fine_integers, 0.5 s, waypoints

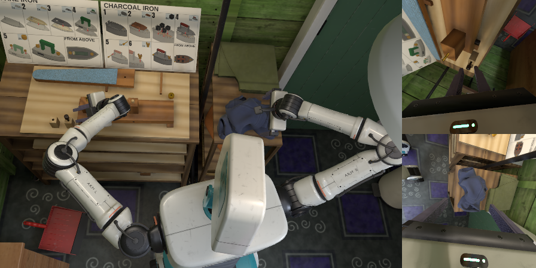R 387 -301 273, 34 -6 -94, 90 -29 34, 128. L 606 372 139, 35 62 -70, -88 -3 -47, 32. Base. Camera -101 211 1425, 37 -20 -91, -26 -96 11
38702,-30099,27253,23089,16984,3466,12800,60588,37194,13915,-18268,14842,1653,3206,0,0,0

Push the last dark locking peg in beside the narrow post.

38711,-30102,27251,23096,16991,3475,12800,61903,38871,14659,-13775,17138,7207,3206,10,0,0
